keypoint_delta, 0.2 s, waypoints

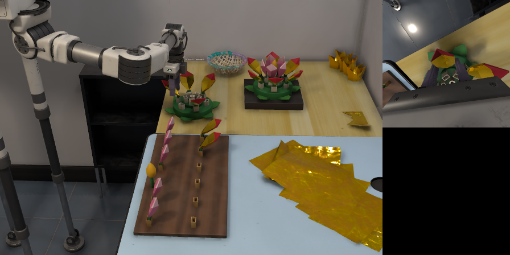R -86 873 1641, -3 100 -1, 29 2 96, 40. Base. Camera 942, -1 54 84, 100 3 0

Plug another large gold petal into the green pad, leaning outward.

R501501500493499478506500520 B500500500
